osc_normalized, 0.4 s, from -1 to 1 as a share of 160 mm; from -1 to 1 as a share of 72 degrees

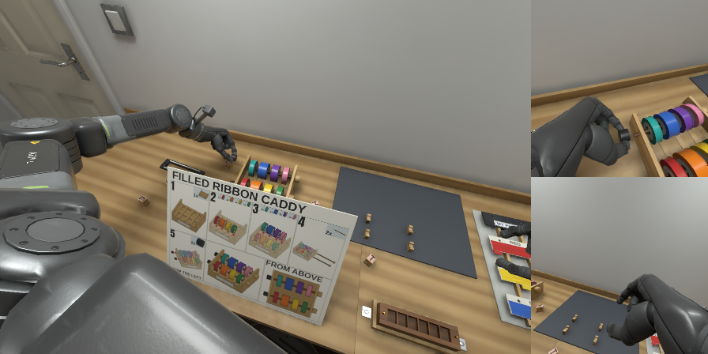R 427 -225 266, 27 53 -80, 90 15 40, 22, tips 15 21 125, 15 72 126, 6 44 74, -10 40 66, -21 39 59. L 484 442 91, -4 -60 -80, -95 -24 22, 8, tips 15 -30 124, 15 -61 125, 6 -45 62, -10 -43 56, -22 -41 51. Base. Head 32 50. Camera 56 42 669, 54 34 -77, 53 -85 0

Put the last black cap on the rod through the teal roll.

[0.197, 0.621, -0.253, 0.098, 0.089, 0.016, 0.56, 0.000, 0.000, 0.000, 0.000, 0.000, 0.000, 0.000, 0.000, 0.000, 0.000, 0.000, 0.000, 0.000, 0.000, 0.000, 0.008, -0.033, -0.149, -0.053, 0.007, 0.027, 1.00, 0.000, 0.000, 0.000, 0.000, 0.000, 0.000, 0.000, 0.000, 0.000, 0.000, 0.000, 0.000, 0.000, 0.000, 0.000, 0.000, 0.000, 0.000, 0.000, 0.000]
